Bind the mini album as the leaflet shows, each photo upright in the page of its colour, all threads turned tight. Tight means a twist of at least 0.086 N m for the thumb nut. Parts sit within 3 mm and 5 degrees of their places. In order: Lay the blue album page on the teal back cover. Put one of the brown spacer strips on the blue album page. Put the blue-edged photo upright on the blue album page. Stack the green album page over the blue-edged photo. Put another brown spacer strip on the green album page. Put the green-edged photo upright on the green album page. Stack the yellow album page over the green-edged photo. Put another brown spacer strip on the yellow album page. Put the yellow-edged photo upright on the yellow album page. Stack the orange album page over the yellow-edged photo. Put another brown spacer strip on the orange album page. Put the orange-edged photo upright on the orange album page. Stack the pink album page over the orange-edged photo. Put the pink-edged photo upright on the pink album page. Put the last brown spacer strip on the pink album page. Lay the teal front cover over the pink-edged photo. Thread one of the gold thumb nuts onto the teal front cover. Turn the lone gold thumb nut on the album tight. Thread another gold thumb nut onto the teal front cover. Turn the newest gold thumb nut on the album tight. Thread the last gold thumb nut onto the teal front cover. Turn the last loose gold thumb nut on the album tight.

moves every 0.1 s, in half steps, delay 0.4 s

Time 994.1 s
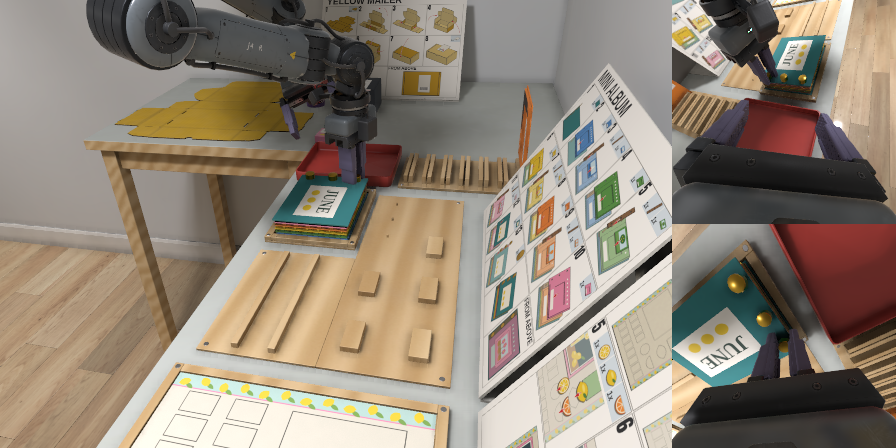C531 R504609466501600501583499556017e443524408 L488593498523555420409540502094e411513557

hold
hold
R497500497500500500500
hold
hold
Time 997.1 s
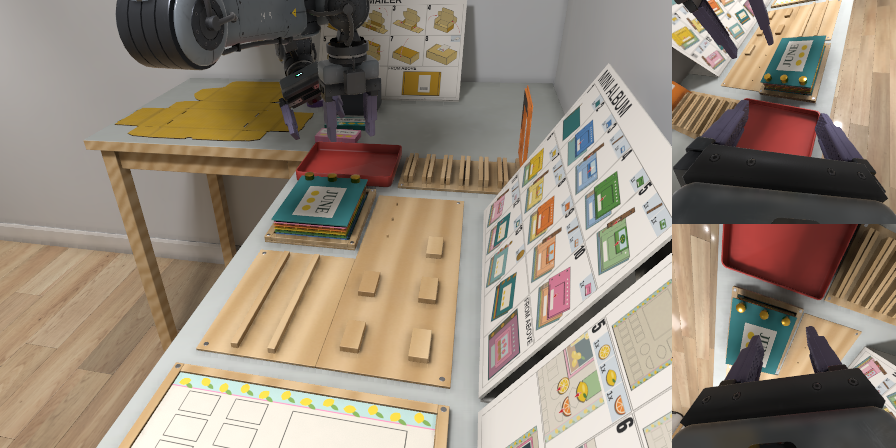C531 R504584466500600500597500525060e461525397 L488593498523555420409540502094e411513557

hold
hold
hold
hold
hold
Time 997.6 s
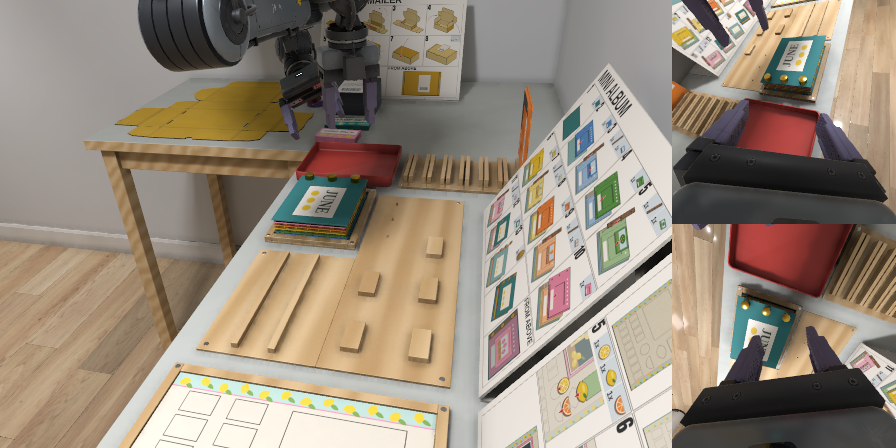C531 R504581466500600500597500525060e462525396 L487593498523555420409540502094e411513557

hold
hold
hold
hold
hold
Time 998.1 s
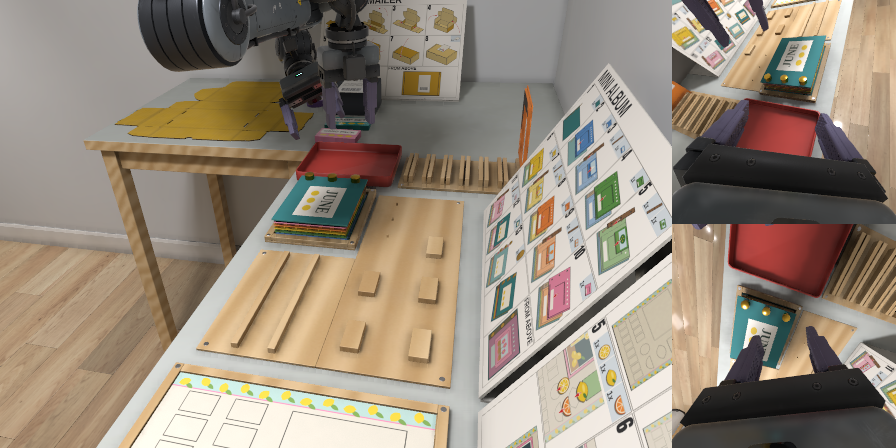C531 R504581466500600500597500525060e462525396 L488593498523555420409540502094e411513557

done
